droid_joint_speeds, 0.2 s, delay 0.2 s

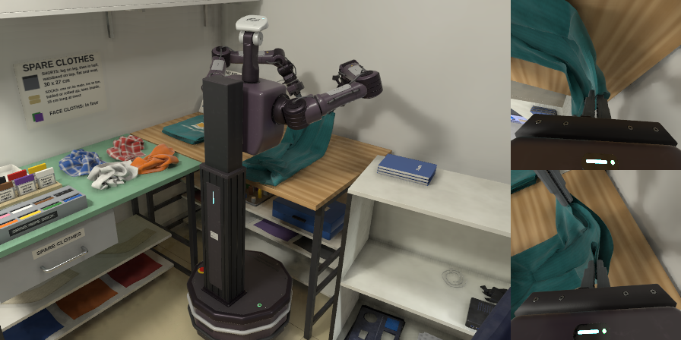R joints 117 39 -110 91 -55 31 82, 576 -85 1012, 14 49 -86, 94 -33 -3, 4. L joints 115 39 -107 91 -56 29 83, 573 77 1010, 15 -50 -86, 94 34 -4, 3. Torso joints 650. Base. Camera -1239 -1103 1661, 70 57 -43, 64 -77 2

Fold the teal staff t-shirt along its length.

[0.11, 0.16, 0.12, 0.28, -0.09, -0.04, 0.13, 0.95, 0.10, 0.15, 0.12, 0.27, -0.09, -0.03, 0.13, 1.00, 0.000, 0.000, 0.000, 0.00]
